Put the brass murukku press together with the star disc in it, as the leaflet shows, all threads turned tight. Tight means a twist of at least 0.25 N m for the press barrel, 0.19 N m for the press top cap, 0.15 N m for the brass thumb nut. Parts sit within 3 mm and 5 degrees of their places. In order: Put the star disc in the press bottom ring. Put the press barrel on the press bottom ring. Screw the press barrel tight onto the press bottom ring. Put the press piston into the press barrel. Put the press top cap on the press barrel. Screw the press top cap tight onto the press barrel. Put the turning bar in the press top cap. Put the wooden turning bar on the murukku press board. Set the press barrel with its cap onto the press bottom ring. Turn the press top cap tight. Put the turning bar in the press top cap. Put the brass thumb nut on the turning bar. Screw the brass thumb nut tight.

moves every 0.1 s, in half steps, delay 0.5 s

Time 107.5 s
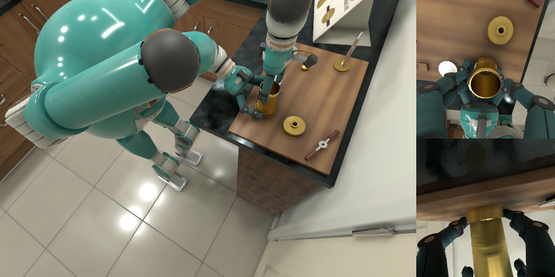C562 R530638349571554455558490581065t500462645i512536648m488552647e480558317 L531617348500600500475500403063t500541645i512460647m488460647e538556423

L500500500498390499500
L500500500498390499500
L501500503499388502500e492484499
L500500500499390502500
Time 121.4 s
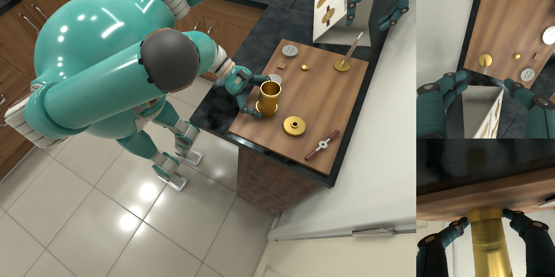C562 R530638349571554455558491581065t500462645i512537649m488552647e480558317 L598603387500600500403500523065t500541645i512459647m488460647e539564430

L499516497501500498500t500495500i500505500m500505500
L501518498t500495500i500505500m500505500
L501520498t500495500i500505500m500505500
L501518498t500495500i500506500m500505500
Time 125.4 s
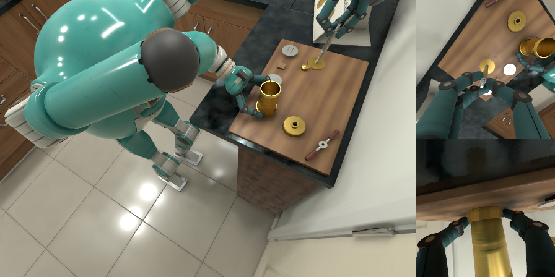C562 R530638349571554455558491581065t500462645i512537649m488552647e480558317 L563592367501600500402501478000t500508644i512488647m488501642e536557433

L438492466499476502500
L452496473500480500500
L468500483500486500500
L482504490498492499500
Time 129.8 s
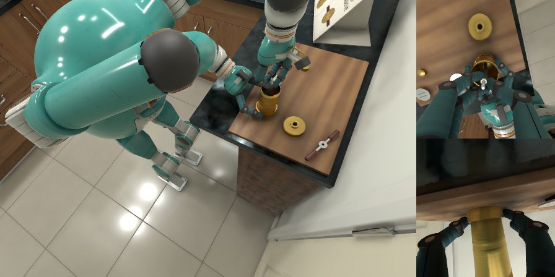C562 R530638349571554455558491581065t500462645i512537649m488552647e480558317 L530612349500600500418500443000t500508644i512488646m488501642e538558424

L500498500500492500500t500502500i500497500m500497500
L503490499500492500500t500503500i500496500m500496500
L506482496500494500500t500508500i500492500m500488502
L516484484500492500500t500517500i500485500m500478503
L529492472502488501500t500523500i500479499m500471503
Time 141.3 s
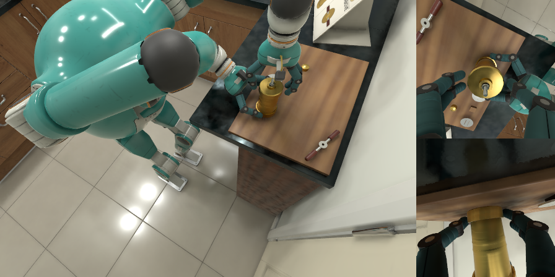C562 R530638349571554455558491581065t500462645i512537649m488552647e480558317 L532615348500600500400500497072t500546645i512457646m488457646e539561422

L500500500500392500500
L499500497498390499500
L501500498498390499500e493484502
L502500501499390502500
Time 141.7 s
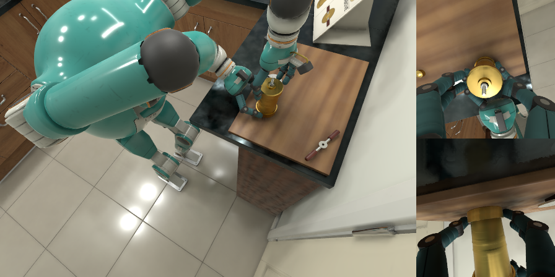C562 R530638349571554455558491581065t500462645i512537649m488552647e480558317 L531615348500600500434500425072t500546645i512457646m488457646e538558422

L500500500499390502500
L500500500500392500500e492484499
L500500500500392500500
L500500500500390500500
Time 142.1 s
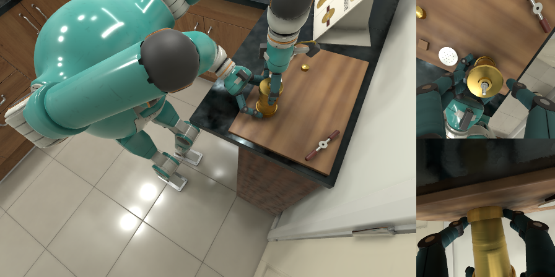C562 R530638349571554455558491581065t500462645i512537649m488552647e480558317 L531615348500600500510500401072t500546645i512457646m488457646e537555423

L500500500500390500500e491480501
L500500500499390502500
L500500500499390502500
L502500501500390500500
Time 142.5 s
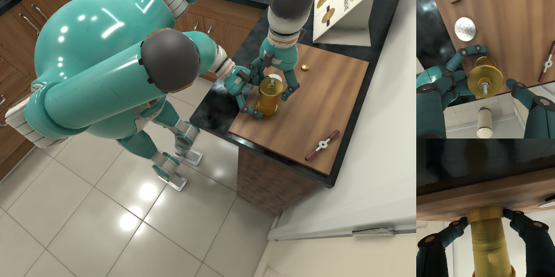C562 R530638349571554455558491581065t500462645i512537649m488552647e480558317 L532615348500600500580500439072t500546645i512457646m488457646e535552423

L500500500500390500500e489480501
L498500499500392500500
L500500500500400500500
L500500500500436500500
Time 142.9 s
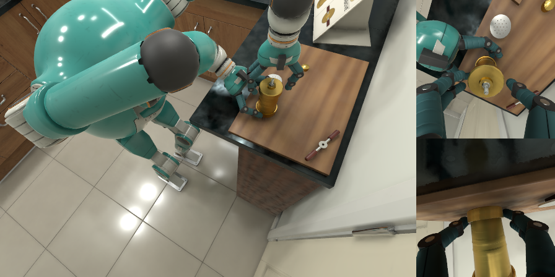C562 R530638349571554455558491581065t500462645i512537649m488552647e480558317 L532615348499600500599501517072t500546645i512457646m488457646e534548423

L500500500498476499500
hold
L500500500500500500500
Lt500495500i500504500m500505500
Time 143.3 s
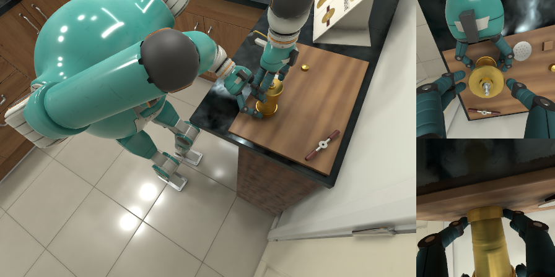C562 R530638349571554455558491581065t500462645i512537649m488552647e480558317 L532615348500600500557500582072t500546645i512457646m488457646e532545422

L501500503500504500500t500488500i500512500m500512500
L501500503500508500500t500488500i500512500m500512500
L502500501500508500500t500488500i500512500m500511500
L502500501500514500500t500491498i500506499m500507499
L502502501500550500500t500479495i500515497m500516497e502504501
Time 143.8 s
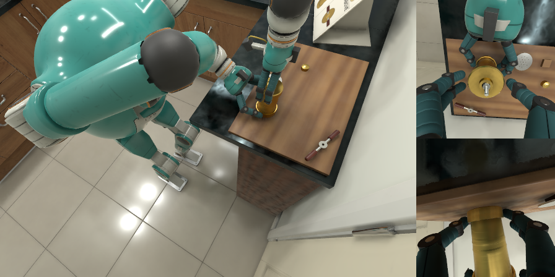C562 R530638349571554455558491581065t500462645i512537649m488552647e480558317 L532615348500600500548500588072t500546645i512457646m488457646e532544422

L502504501500588500500t500469490i500522494m500523494
L500504500500604500500t500470491
L500504500503608499500t500468490i500525494m500526494
L500504500503608499500t500469490e508514496
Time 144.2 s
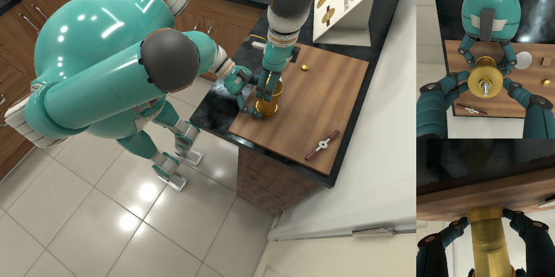C562 R530638349571554455558491581065t500462645i512537649m488552647e480558317 L532615348500600500552500585057t500538646i512464647m488464647e532545423

L500506500501608498500
L500506500501610498500
L500504500503610499500e507512498
L500504500503610499500
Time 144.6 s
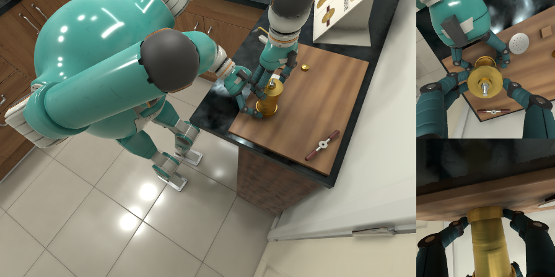C562 R530638349571554455558491581065t500462645i512537649m488552647e480558317 L532615348500600499593501537055t500536645i512464646m488464646e534548423

L500506500500608500500
L500504500500608500500
L500504500501608498500e506512502
L500506500501610498500
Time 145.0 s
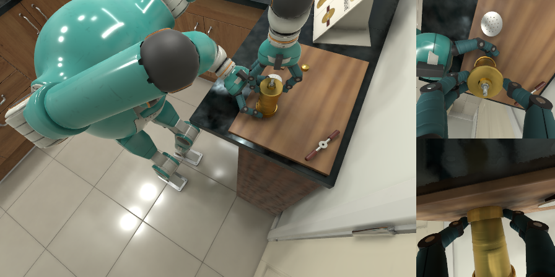C562 R530638349571554455558491581065t500462645i512537649m488552647e480558317 L532615348500600500591500458055t500536645i512464646m488464646e535551423

L499504502501610498500
L499504502500608500500e506514502
L501504503500610500500
L501504503500608500500
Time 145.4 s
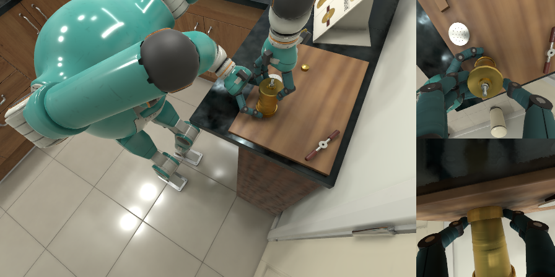C562 R530638349571554455558491581065t500462645i512537649m488552647e480558317 L532615348499600500532500405055t500536645i512464646m488464646e537555423

L500504500500610500500e504512499
L500506500501610498500
L501504503501610498500
L501504503502608501500e504512499
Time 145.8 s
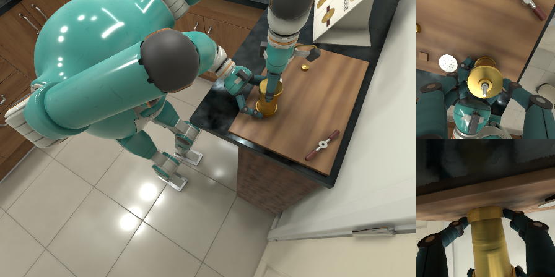C562 R530638349571554455558491581065t500462645i512537649m488552647e480558317 L532615348500600500453500412055t500536645i512464646m488464646e538557423

L502504501502608501500
L502504501500610500500
L502504501501610498500
L502504501503608499500e504510501
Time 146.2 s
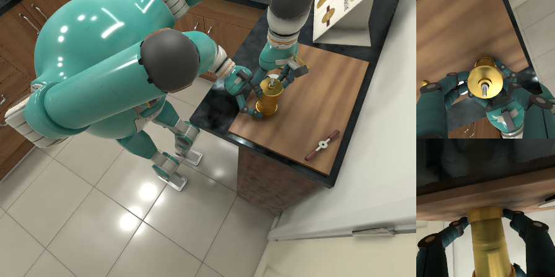C562 R530638349571554455558491581065t500462645i512537649m488552647e480558317 L531615348500600500407500464055t500536645i512464646m488464646e539559423

L502504501503608499500
L502504501500608500500
L502504501500604500500e504514501
L502504501502564501500
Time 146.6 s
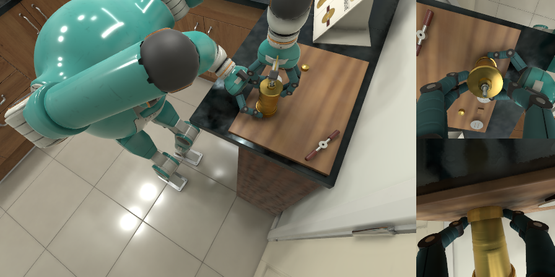C562 R530638349571554455558491581065t500462645i512537649m488552647e480558317 L531615348500600499415500552055t500536645i512464646m488464646e540564423

L502504501503524499500
hold
hold
L502502501500494500500t500484497i500513498m500513498
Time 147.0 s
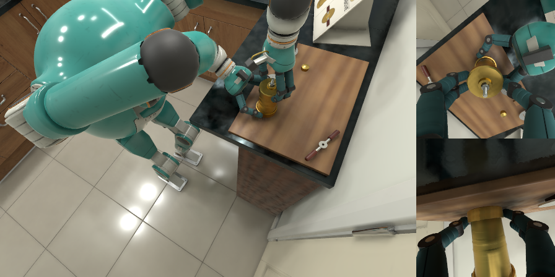C562 R530638349571554455558491581065t500462645i512537649m488552647e480558317 L532615348500600499478501598055t500536645i512464646m488464646e541566422

L502500501500492500500t500501500i500501500m500501500
L502498501500492500500t500501500i500499500m500499500
L500500500500484500500t500502500i500497500m500498500
L500500500500448500500t500503500i500496500m500497500
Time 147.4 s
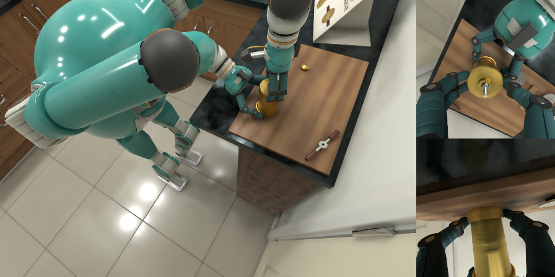C562 R530638349571554455558491581065t500462645i512537649m488552647e480558317 L532615348500600500498500600055t500536645i512464646m488464646e541566422

L500500500499412502500t500506500i500493500m500493500e496486501
L500500500499396502500t500506500
L498500499500392500500t500504500i500496500m500496500
L498500499500392500500i500499500e496486501
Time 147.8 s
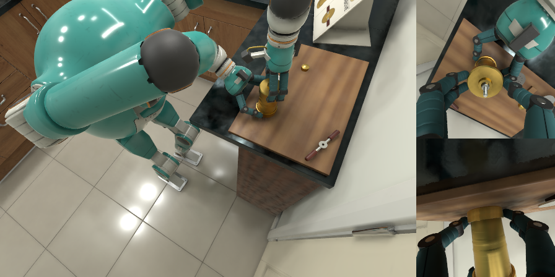C562 R530638349571554455558491581065t500462645i512537649m488552647e480558317 L532615348500600500493500600059t500539645i512463647m488463647e541566422

L500500500498394499500
L500500500498392499500
L501500498499392502500e494482500
L501500498499392502500
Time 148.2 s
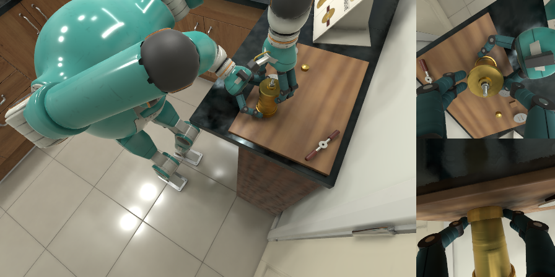C562 R530638349571554455558491581065t500462645i512537649m488552647e480558317 L532615348500600500443500582069t500544645i512457647m488457647e540564423

L500498500498392499500
L500500500500392500500
L500500500500392500500e494484500
L501500498500392500500
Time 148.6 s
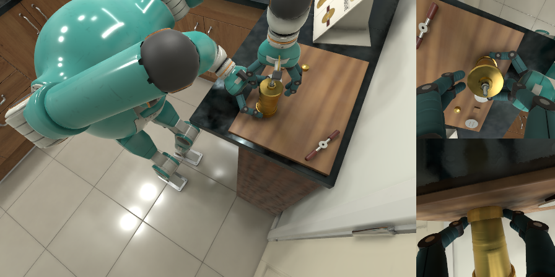C562 R530638349571554455558491581065t500462645i512537649m488552647e480558317 L532615348500600500400500505072t500545645i512456647m488456647e539560423

L500500500498392499500
L500500500497392501500e494486500
L500500500499392502500
L500500500500392500500
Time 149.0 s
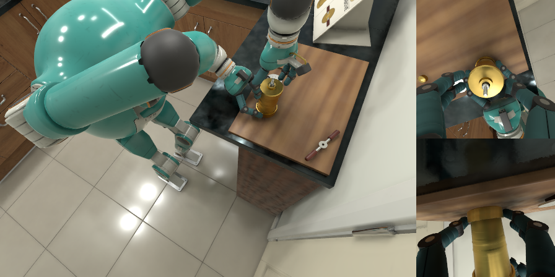C562 R530638349571554455558491581065t500462645i512537649m488552647e480558317 L532615348500600500427500431072t500545645i512456647m488456647e538558423

L500500500500394500500e492484497
L500500500500392500500
L500500500500392500500
L500500500500392500500e491482501
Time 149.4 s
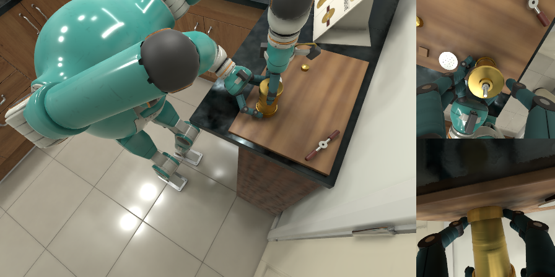C562 R530638349571554455558491581065t500462645i512537649m488552647e480558317 L532615348500600500499500400072t500545645i512456647m488456647e537555423

L500500500498392499500
L500500500498392499500
L500500500499392502500
L500500500499392502500e490482499
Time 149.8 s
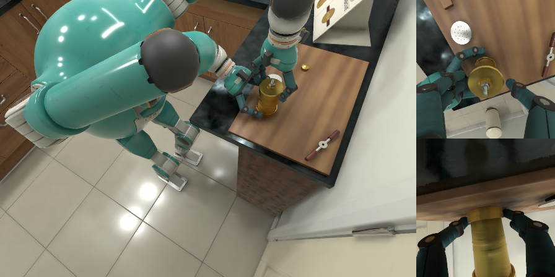C562 R530638349571554455558491581065t500462645i512537649m488552647e480558317 L532615348500600500572500430072t500545645i512456647m488456647e536552423

L500500500500390500500
L500500500500392500500
L499500502500400500500
L499500502500436500500
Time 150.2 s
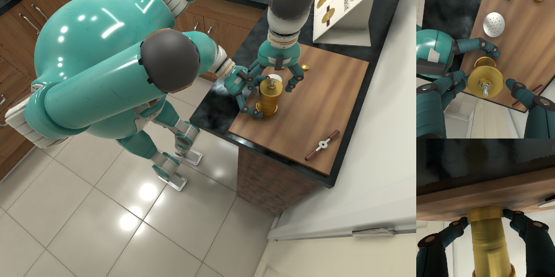C562 R530638349571554455558491581065t500462645i512537649m488552647e480558317 L532615348500600500600500503072t500545645i512456647m488456647e534549423

hold
hold
hold
L501500498500504500500t500491500i500508500m500508500
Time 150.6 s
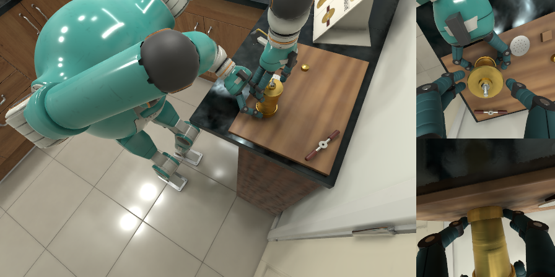C562 R530638349571554455558491581065t500462645i512537649m488552647e480558317 L532615348500600500567500574072t500545645i512456647m488456647e532545422

L503500499500506500500t500488500i500512500m500512500
L502500501500508500500t500488500i500512500m500512500e497494501
L500500500498514499500t500497500i500502500m500502500
L500502500500550500500t500490498i500508499m500508499
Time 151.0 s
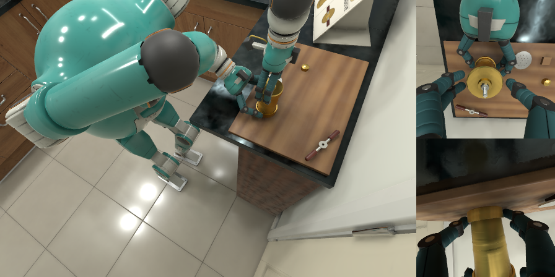C562 R530638349571554455558491581065t500462645i512537649m488552647e480558317 L532615348500600500552500585072t500545645i512456647m488456647e532545422

L500502500500588500500t500477494i500516496m500517496
L500502500500604500500t500469490i500524494m500524494
L500504500500606500500e508516501
L500504500503608499500t500468490i500525494m500525494
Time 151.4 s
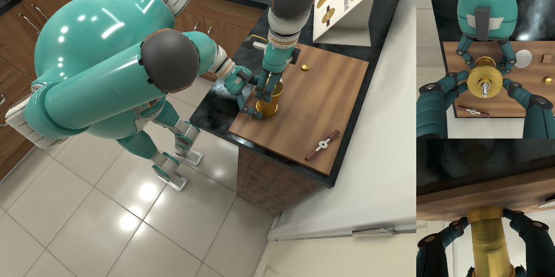C562 R530638349571554455558491581065t500462645i512537649m488552647e480558317 L532615348500600500556500583058t500538646i512463647m488463647e532544422

L500504500501608498500
L500504500500608500500
L500504500502608501500e507512498
L500504500503608499500
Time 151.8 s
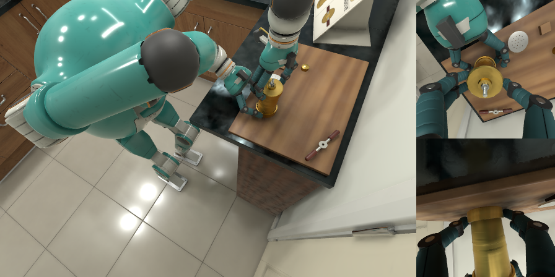C562 R530638349571554455558491581065t500462645i512537649m488552647e480558317 L532616348500600499594500533055t500536645i512464646m488464646e534548423

L499504502501608498500
L499504502501608498500
L499504502501608498500e504512499
L500504500500608500500
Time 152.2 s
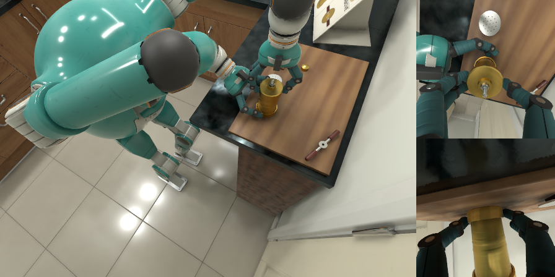C562 R530638349571554455558491581065t500462645i512537649m488552647e480558317 L532616348499600499589500455055t500536645i512464646m488464646e536552423

L501504503500608500500
L501504503501608498500e505512498
L501504503501608498500
L499504502502608501500
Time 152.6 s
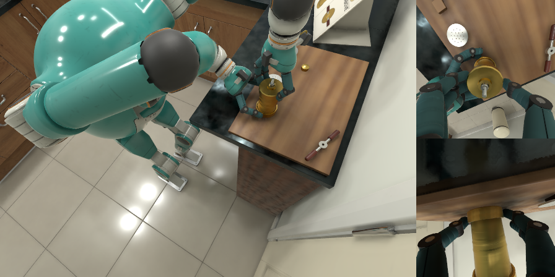C562 R530638349571554455558491581065t500462645i512537649m488552647e480558317 L532616348500600500529500404055t500536645i512464646m488464646e537555423

L501504503502608501500e504512499
L502504501501608498500
L501504503501608498500
L503504503500606500500
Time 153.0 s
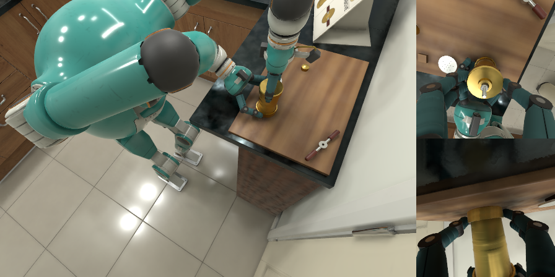C562 R530638349571554455558491581065t500462645i512537649m488552647e480558318 L532616348500600500451500413055t500536645i512464646m488464646e538558423

L504504501502606501500e504510501
L502504501503608499500
L502504501501610498500
L502504501501608498500
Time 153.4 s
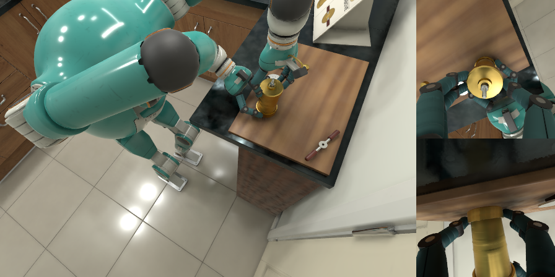C562 R530638349571554455558491581065t500463645i512537649m488552647e480558317 L531616348500600500403500475055t500536645i512464646m488464646e539561423

L502502501501608498500e503508499
L502504501502608501500
L502504501500600500500
L502502501500564500500
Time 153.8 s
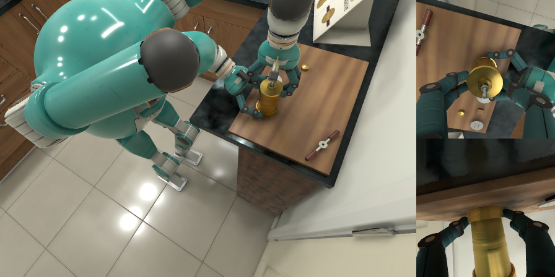C562 R530638349571554455558491581065t500463645i512537649m488552647e480558318 L531616348500600500415500553055t500536645i512464646m488464646e540563423

hold
hold
hold
L502500501500496500500t500484497i500513498m500513498
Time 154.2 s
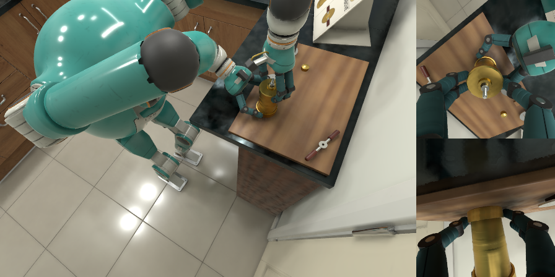C562 R530638349571554455558491581065t500463645i512537649m488552647e480558318 L532616348500600500478500598055t500536645i512464646m488464646e541566422

L502498501500494500500t500501500i500501500m500501500
L502498501501492498500t500501500i500499500m500499500
L500498500501484498500t500502500i500498500m500498500
L500498500500452500500t500503500i500497500m500497500e496486501
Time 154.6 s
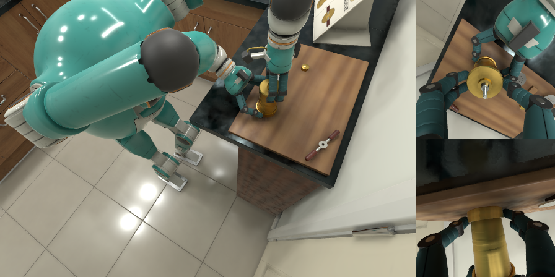C562 R530638349571554455558491581065t500463645i512537649m488552647e480558318 L532616348500600500497500600055t500536645i512464646m488464646e541567422

L500500500497418501500t500507500i500494500m500494500
L500500500497400501500t500507500i500493500m500494500
L498500499500396500500t500504500i500496500m500496500
L498500499500396500500i500499500e494482498
